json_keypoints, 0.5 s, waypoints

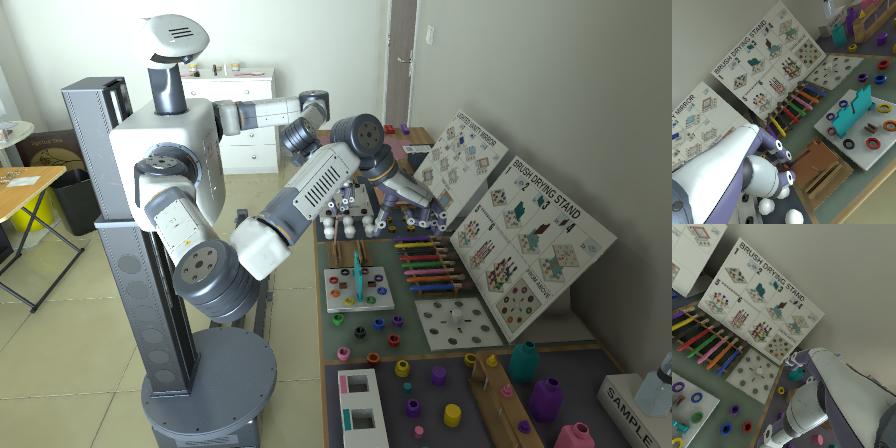R 556 -334 258, 0 0 -100, 100 0 0, 96, tips 15 -12 123, 24 105 124, 6 106 125, -10 40 66, -22 39 60. L 446 -29 146, 0 0 -100, -98 20 0, 0, tips 15 -38 124, 23 -53 126, 6 -52 126, -10 -41 58, -22 -41 53. Base. Camera 370 -1020 680, 6 86 -51, 100 -7 -1
{"right": {"points": [556.2, -334.2, 377.5, 498.2, -334.2, 257.5, 614.2, -334.2, 257.5], "thumb": [15.0, -12.3, 123.0], "index": [23.7, 105.4, 124.3], "middle": [6.0, 106.3, 125.3], "ring": [-10.3, 40.1, 66.5], "little": [-21.6, 39.1, 59.9]}, "left": {"points": [446.3, -29.3, 265.7, 436.2, -27.1, 145.7, 455.8, -31.1, 145.7], "thumb": [15.1, -37.7, 124.3], "index": [23.3, -53.2, 126.0], "middle": [5.7, -52.1, 126.0], "ring": [-9.8, -40.8, 58.1], "little": [-21.5, -41.0, 53.1]}, "base": [0.0, 0.0, 0.000]}

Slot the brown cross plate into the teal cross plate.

{"right": {"points": [555.8, -334.6, 376.8, 497.8, -334.6, 256.8, 613.8, -334.7, 256.8], "thumb": [14.9, -12.0, 123.1], "middle": [5.4, 106.3, 125.3], "ring": [-10.4, 40.2, 67.1], "little": [-21.3, 39.2, 59.9]}, "left": {"points": [462.7, -75.6, 300.3, 454.4, -69.8, 180.4, 470.8, -81.2, 180.3], "thumb": [16.2, -52.7, 119.1], "index": [22.2, -45.5, 123.0], "middle": [5.2, -44.1, 122.2], "ring": [-10.2, -41.7, 56.4], "little": [-21.6, -42.1, 50.8]}}
